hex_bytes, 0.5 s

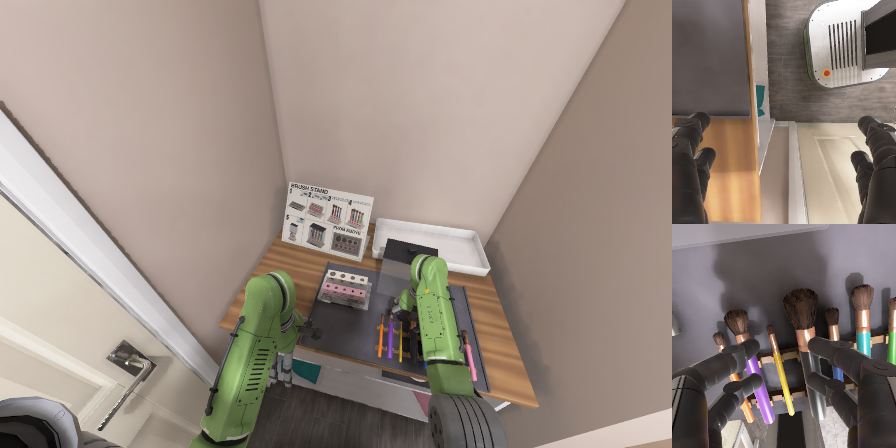R 237 709 380, -2 100 1, 91 2 -41, 42, tips 19 -29 147, 18 29 146, -18 29 147, -18 -29 147. L -110 619 254, 5 100 3, -26 4 -96, 126, tips 18 74 147, 18 -74 147, -18 -74 147, -18 74 147. Base. Camera 1606, 0 62 78, 100 0 0

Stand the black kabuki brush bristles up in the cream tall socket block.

7879498937DC7F55F8AB1800800800800800800800800800800800800804800800800800800000800800800800800800800800800800800800800800800
